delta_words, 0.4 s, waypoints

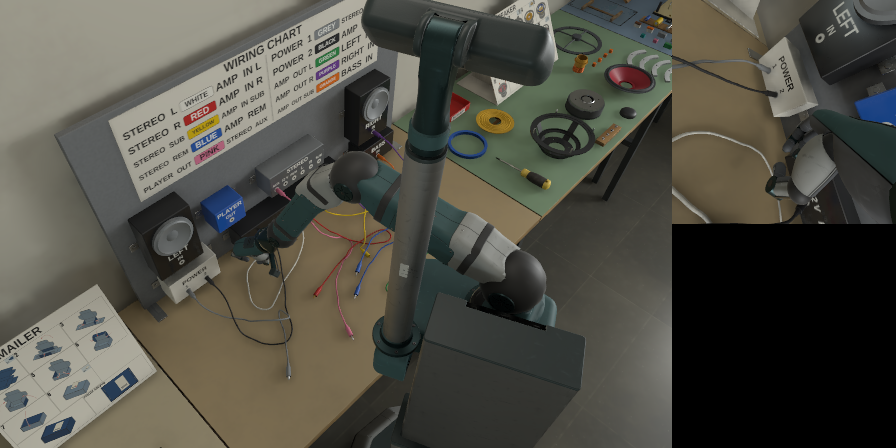R -232 1255 912, 7 97 25, -97 1 23, 11, tips 17 28 106, 18 63 107, 6 44 74. Base. Camera 1326, 0 77 64, 100 0 0

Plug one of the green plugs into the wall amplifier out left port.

R right 3 down 30 away 11 cw 1 close 1t500502500i500502500m500500501 B500500500
